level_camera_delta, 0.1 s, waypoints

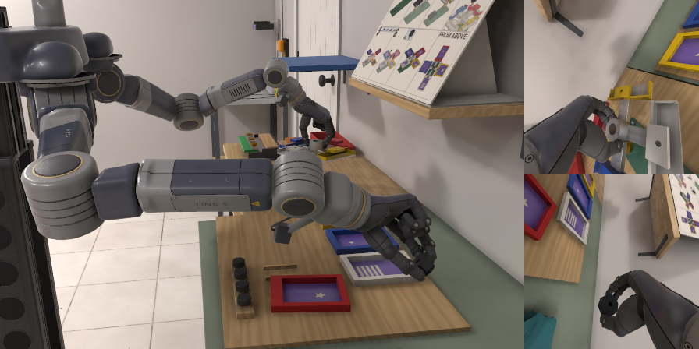R 224 355 671, 66 71 -26, 48 -13 87, 31, tips 15 23 124, 24 69 125, 6 69 125, -10 43 56, -22 42 51. L 152 371 1455, 3 97 24, -99 -1 17, 30, tips 15 -24 124, 24 -71 126, 7 -66 125, -10 -43 56, -22 -42 51. Base. Camera 517, -1 31 95, 100 2 0

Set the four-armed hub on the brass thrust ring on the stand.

R499499501500501501486t501512498i499493498m500496499r500499500l500500500 L503498521500522499486t502478494i498513497m499510496r500500499l501502502 B500500499
